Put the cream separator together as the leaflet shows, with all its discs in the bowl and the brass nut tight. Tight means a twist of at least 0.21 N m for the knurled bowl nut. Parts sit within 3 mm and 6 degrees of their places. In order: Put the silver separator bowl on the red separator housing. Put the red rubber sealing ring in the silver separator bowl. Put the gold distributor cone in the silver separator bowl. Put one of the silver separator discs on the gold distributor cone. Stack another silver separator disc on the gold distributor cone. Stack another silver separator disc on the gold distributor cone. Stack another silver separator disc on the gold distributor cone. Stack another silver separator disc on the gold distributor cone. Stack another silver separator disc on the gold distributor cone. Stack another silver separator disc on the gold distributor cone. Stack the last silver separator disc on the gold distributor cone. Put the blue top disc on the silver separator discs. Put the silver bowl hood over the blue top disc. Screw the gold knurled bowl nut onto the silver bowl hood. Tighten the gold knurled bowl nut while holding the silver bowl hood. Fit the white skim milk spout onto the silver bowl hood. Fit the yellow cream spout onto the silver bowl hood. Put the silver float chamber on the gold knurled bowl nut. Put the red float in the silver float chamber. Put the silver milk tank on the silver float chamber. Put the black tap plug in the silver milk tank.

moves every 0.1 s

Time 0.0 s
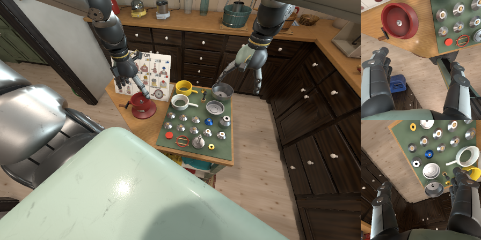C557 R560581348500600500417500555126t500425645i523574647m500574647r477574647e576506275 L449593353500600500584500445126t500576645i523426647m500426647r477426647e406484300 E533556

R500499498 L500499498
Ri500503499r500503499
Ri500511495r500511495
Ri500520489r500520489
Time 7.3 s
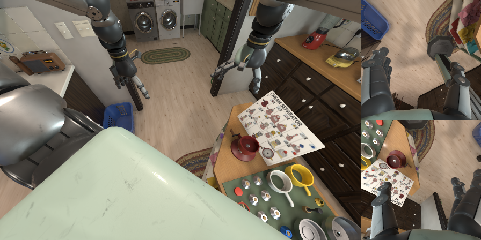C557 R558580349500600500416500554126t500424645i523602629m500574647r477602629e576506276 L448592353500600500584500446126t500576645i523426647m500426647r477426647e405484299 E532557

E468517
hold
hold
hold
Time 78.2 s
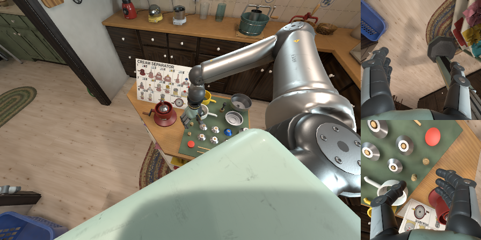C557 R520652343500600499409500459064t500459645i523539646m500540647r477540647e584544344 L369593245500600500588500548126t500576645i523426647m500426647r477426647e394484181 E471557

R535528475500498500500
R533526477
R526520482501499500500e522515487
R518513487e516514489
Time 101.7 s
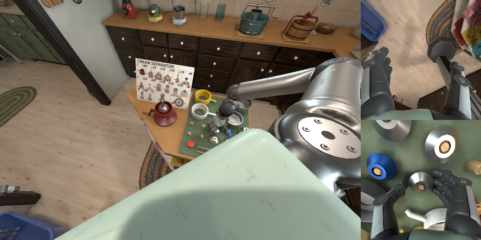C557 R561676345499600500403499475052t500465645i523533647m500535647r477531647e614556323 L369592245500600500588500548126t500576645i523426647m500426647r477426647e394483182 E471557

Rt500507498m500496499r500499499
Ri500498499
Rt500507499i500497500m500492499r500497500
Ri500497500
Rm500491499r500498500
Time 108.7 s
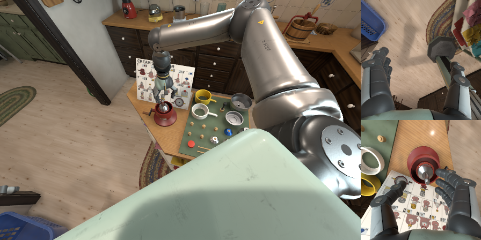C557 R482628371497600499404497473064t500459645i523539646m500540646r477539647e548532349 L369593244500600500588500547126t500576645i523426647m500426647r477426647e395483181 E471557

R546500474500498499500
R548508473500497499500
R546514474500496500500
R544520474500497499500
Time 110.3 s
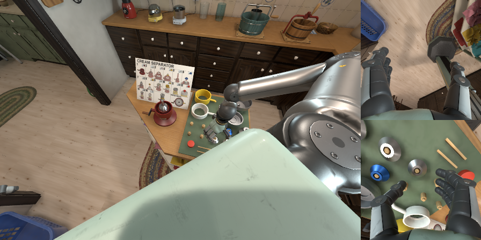C557 R553663328500600500410500457064t500459645i523539646m500540646r477539647e614552322 L369592245500600500588500548126t500576645i523426647m500426647r477426647e394483181 E471557

R515509491e513506484
R506503496
hold
hold
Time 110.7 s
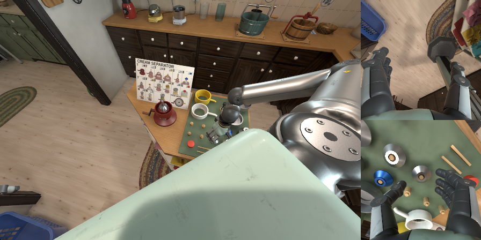C557 R556665327500600500410500457064t500459645i523539646m500540646r477539647e618554318 L369592245500600500588500548126t500576645i523426647m500426647r477426647e394483182 E471557

hold
R501506499
R501513499500500501500
R500518499
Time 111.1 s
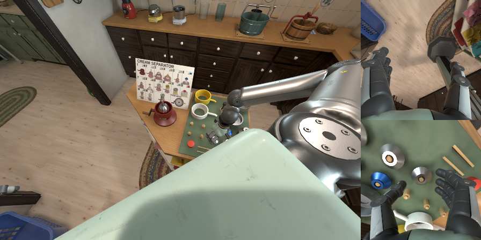C557 R556669327500600500410500457064t500459645i523539646m500540646r477539647e617554319 L369592245500600500588500547126t500576645i523426647m500426647r477426647e394483182 E471557

R500520500
R500518500
R500513499
R501506498
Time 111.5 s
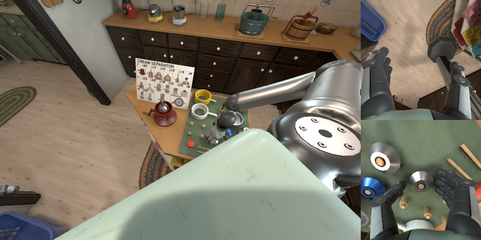C557 R556676327500600500410500456064t500459645i523539646m500540646r477539647e615557322 L369592245500600500588500548126t500576645i523426647m500426647r477426647e394483182 E471557

R501501499
hold
hold
R500500499t500502500i500498500m500498500r500498500
Rt500505500i500495500m500495500r500495500
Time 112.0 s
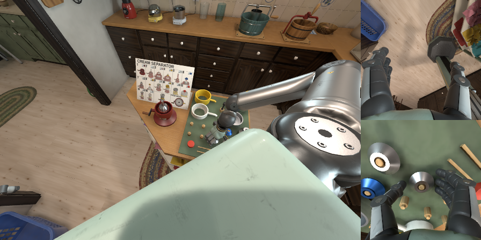C557 R556676327500600500410499457062t500459645i523538646m500539646r477539647e615557322 L369592245500600500588500548126t500576645i523426647m500426647r477426647e394483182 E471557

Rm500495500
Rt500505500i500495500m500495500r500495500
Rt500505500i500495500m500495500r500495500
Rt500505500m500495500r500495500
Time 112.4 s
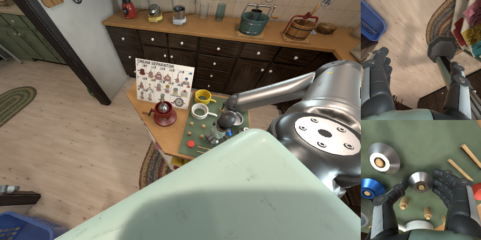C557 R556676327500600500410499456051t500465645i523532646m500534647r477532647e615557322 L369592245500600500588500548126t500576645i523426647m500426647r477426647e394483182 E471557

Rt500502500i500499500m500499500r500499500
Rt500505499i500499500m500498500r500499500
Rt500507498i500498499m500496499r500498499
Ri500498500
Rt500507499i500497500m500493499r500497499
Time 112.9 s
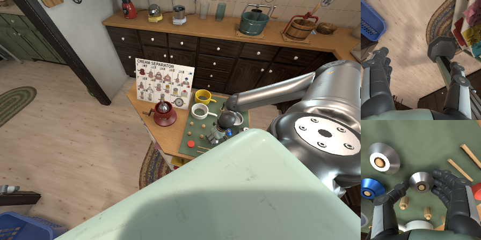C557 R556676327500600500410499456050t500467644i523530646m500535647r477530646e615557322 L369592245500600500588500547126t500576645i523426647m500426647r477426647e394483182 E471557

Rm500492499
Ri500498500r500498500
R500498499m500491499r500498500
R500490499t500506499i500499500m500490499r500498500
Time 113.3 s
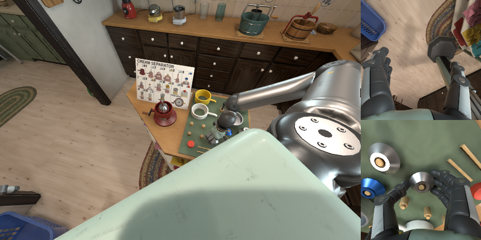C557 R556675327500600500410499456049t500468644i523528646m500535647r477528646e615557322 L369592245500600500588500548126t500576645i523426647m500426647r477426647e394483182 E471557

R499480500i500499500
R495472503
R487467507
R475468514
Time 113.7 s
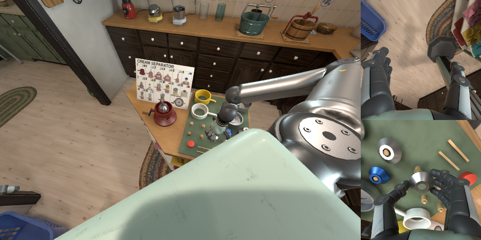C557 R552663330499600500410499457049t500468644i523528646m500534647r477528646e616554320 L369592245500600500588500547126t500576645i523426647m500426647r477426647e394483182 E471557

R465473520e472493530
R460476523e465491534
R459476524
R459476523
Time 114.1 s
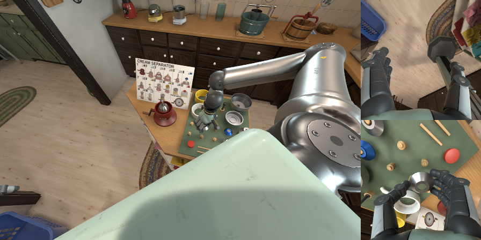C557 R535652339499600500410499457049t500468644i523528646m500534647r477528646e603551333 L369592245500600500588500548126t500576645i523426647m500426647r477426647e395483181 E471557

R460476522
R460475523t500506499
R460476523e462485520
R459476523e457476518
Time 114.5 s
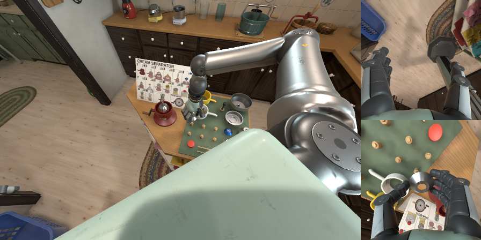C557 R517642350499600499410499457049t500468645i523527646m500534647r477528646e587546343 L369592245500600500588500547126t500576645i523426647m500426647r477426647e394483181 E471557

R459476523e456472515
R460476524e457474511
R460476523e458479508
R459478523e456481506
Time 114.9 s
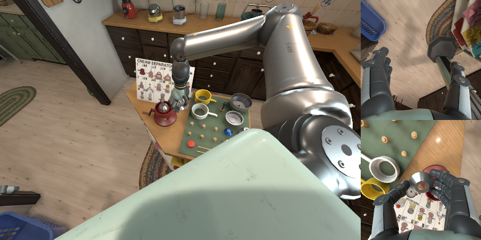C557 R499631361499600499410499457049t500468645i523527646m500534647r477528646e569534348 L369592245500600500588500547126t500576645i523426647m500426647r477426647e395483181 E471557

R459481524e453480503
R457488526e451489502
R457496525e450500501
R463507521e455507500
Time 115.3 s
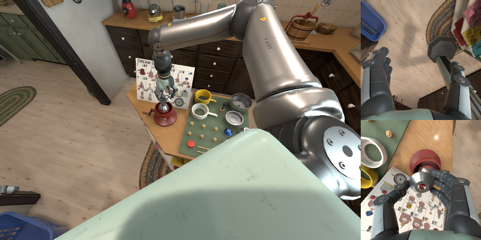C557 R480628372499600499410499457049t500468645i523527646m500534647r477528646e548530349 L369592245500600500588500548126t500576645i523426647m500426647r477426647e395483181 E471557

R472517516
R485520509
R497519502
R502512500
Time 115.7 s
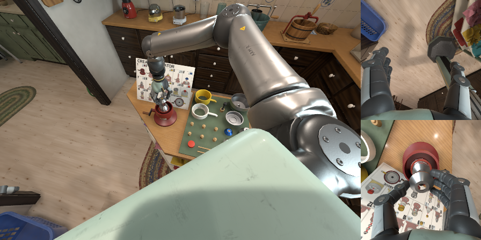C557 R474636375500600499410499457049t500468645i523527646m500534647r477528646e538535349 L369592244500600500588500547126t500576645i523426647m500426647r477426647e395483181 E471557

hold
hold
hold
R501504499499500501500
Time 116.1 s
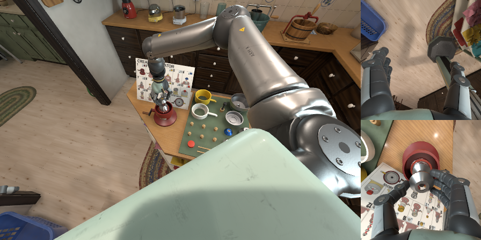C557 R474637375499600499410499457049t500468645i523527646m500534647r477528646e538536349 L369592244500600500588500548126t500576645i523426647m500426647r477426647e395483181 E471557

R502508499499500502500
R502512499499500502500
R502514499
R501517499
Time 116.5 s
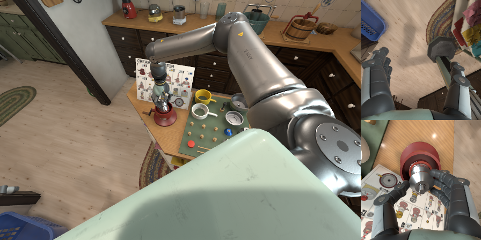C557 R474643375497600498410497457049t500468645i523527646m500534647r477528646e538539349 L369592244500600500588500548126t500576645i523426647m500426647r477426647e395483181 E471557

R501518499
R501516499
R501512499
R501506500
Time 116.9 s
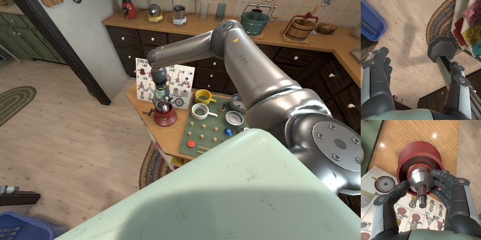C557 R474649375497600498410497457049t500468645i523527646m500534647r477528646e537544349 L369592244500600500588500547126t500576645i523426647m500426647r477426647e395483181 E471557

hold
R502499499
hold
Rt500504500m500494499
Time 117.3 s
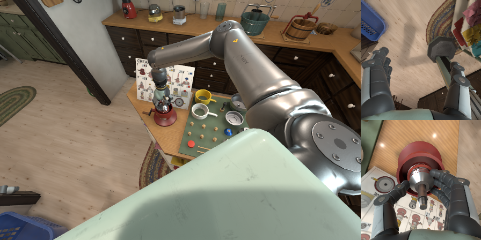C557 R474650375497600498410497457049t500468645i523527646m500534647r477528646e537544350 L369592244500600500588500547126t500576645i523426647m500426647r477426647e395483181 E471557

Rt500501500m500498500r500499500
Rt500500499i500501500m500501500r500501500
Rt500500499
Rt500499500i500502500m500501500r500502500
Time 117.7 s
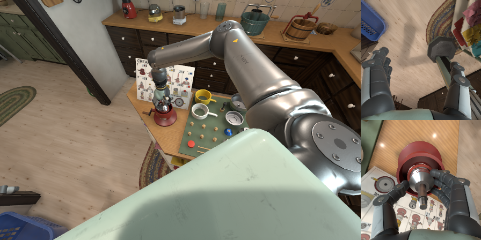C557 R474650375497600498410497457052t500466644i523528646m500536647r477528646e537544349 L369592244500600500588500548126t500576645i523426647m500426647r477426647e395483181 E471557

Ri500502500m500501500r500502500
Rt500497500i500504500m500503500r500503500
Rt500493500i500509500m500506500r500509500
Ri500509500r500509500
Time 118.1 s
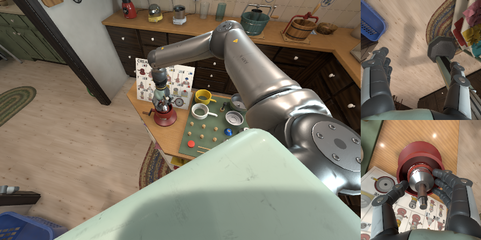C557 R474650375497600498410497457060t500462645i523534646m500540647r477534646e537544349 L369592244500600500588500547126t500576645i523426647m500426647r477426647e395483181 E471557

Rm500502500r500507501
hold
Rm500499499
Ri500501501
Rm500499500
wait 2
R501497499
R501489499
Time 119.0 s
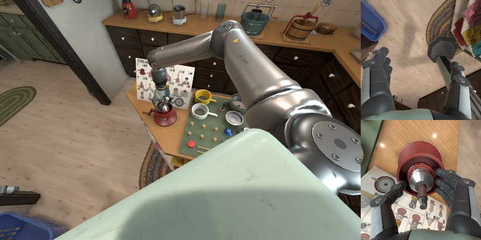C557 R474649375497600498410497457063t500459645i523539647m500540647r477539647e537544349 L369592244500600500588500548126t500576645i523426647m500426647r477426647e395483181 E471557

R501479500
R502466500e504480499
R504457498e507473498
R514459492
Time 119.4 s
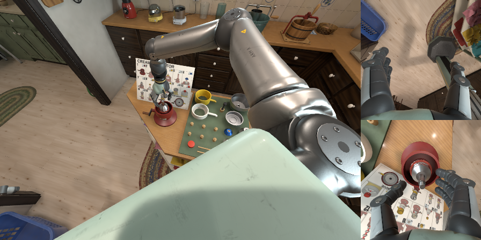C557 R475636375497600498410496457063t500459645i523539647m500540647r477539647e540536349 L369593244500600500588500547126t500576645i523426647m500426647r477426647e395483181 E471557

R526470486500499500500
R539484480
R548497476500499499500
R550508475500499499500e545501496
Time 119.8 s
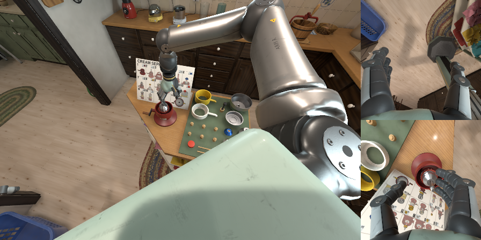C557 R490628367497600499411497455063t500459645i523539647m500540647r477539647e558531349 L369593244500600500588500547126t500576645i523426647m500426647r477426647e395483181 E471557

R549514475500498499500
R548518475
R547519475
R547520475500499500500
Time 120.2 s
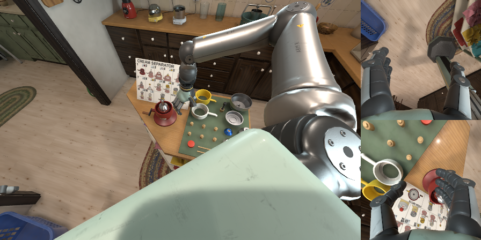C557 R510636356498600499411498454063t500459645i523539647m500540647r477539647e578534345 L369592245500600500588500548126t500576645i523426647m500426647r477426647e395483181 E471557

R547519475500498499500
R547520474500498499500e540511483
R546519475500498499500e538511481
R545519475e542520476
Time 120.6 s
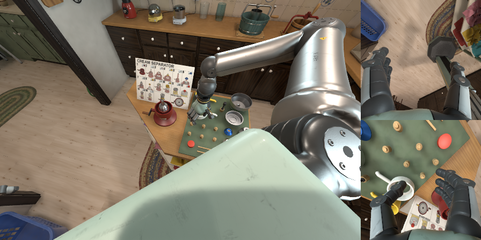C557 R530644346499600500413499451063t500459645i523539647m500540647r477539647e596540337 L369592245500600500588500548126t500576645i523426647m500426647r477426647e395483181 E471557

R546519475500499500500
R547519475500498500500
R546519476
R546520475500499499500
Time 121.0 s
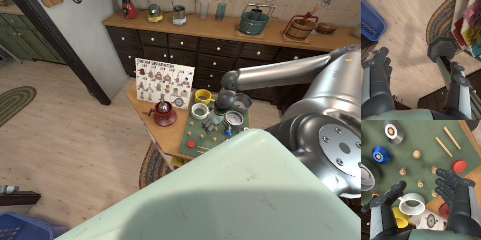C557 R550653335499600499414499449063t500459645i523539647m500540647r477539647e615549322 L369592245500600500588500548126t500576645i523426647m500426647r477426647e394483181 E471557

R545519475501499499500
R544518475e532508453
R541517478500499500500e525501456
R534514482500499499500e516498467
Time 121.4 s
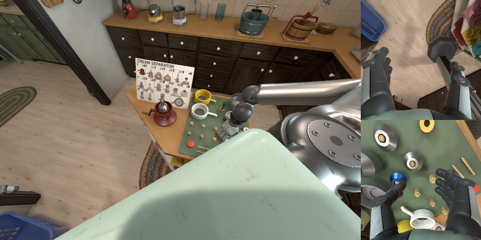C557 R569662325500600500414500448063t500459645i523539647m500540647r477539647e628552302 L369592245500600500588500548126t500576645i523426647m500426647r477426647e394483182 E471557

R523510488e511500476
R511505494e505500488
hold
hold
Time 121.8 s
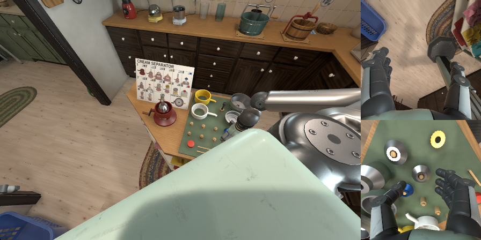C557 R576665322501600500415501448063t500459645i523539647m500540647r477539647e631552295 L368592245500600500588500548126t500576645i523426647m500426647r477426647e394483182 E471557

hold
R501505499500500501500
R501512498e496497509
R501518498e494496516
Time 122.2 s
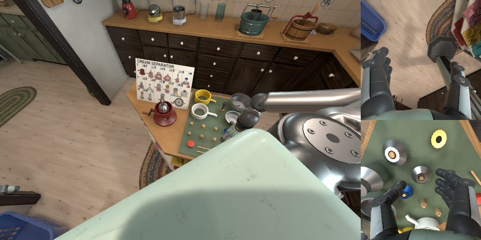C557 R576667322500600500415500448063t500459645i523539647m500540647r477539647e631552297 L369592245500600500588500547126t500576645i523426647m500426647r477426647e394483182 E471557

R500521499499500501500e494499517
R500518500
R500513499
R501506498
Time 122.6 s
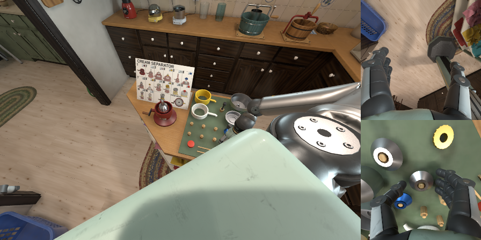C557 R576675321499600499415499448063t500459645i523539647m500540647r477539647e628552303 L369592245500600500588500547126t500576645i523426647m500426647r477426647e394483182 E471557

hold
R500499499
hold
hold
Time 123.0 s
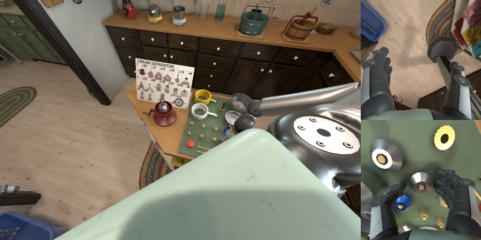C557 R576676322499600499415499448063t500459645i523539647m500540647r477539647e628552303 L369592245500600500588500548126t500576645i523426647m500426647r477426647e394483182 E471557

hold
R500500499
R499500499
hold
